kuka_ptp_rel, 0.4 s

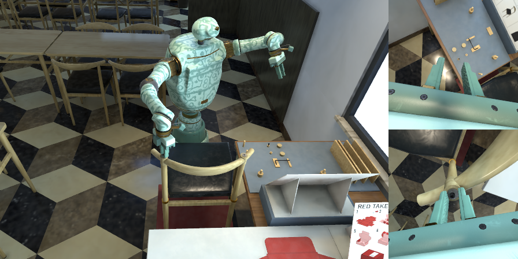R joints 113 55 -104 42 136 -118 117, 537 -575 1082, 1 0 -100, 100 -2 1, 19. L joints 121 48 -83 108 127 -124 -64, 518 246 1225, 49 13 -86, 27 -96 1, 32. Torso joints 330. Base. Camera 1289 -1044 1976, -58 50 -65, 62 79 5

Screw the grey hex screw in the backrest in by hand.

R: PTP_REL {A1 -3.11, A2 0.47, A3 7.83, A4 0.47, A5 -3.36, A6 -3.29, A7 -45.61}
L: PTP_REL {A1 0.07, A2 0.02, A3 0.02, A4 -0.08, A5 0.07, A6 -0.04, A7 -0.06}
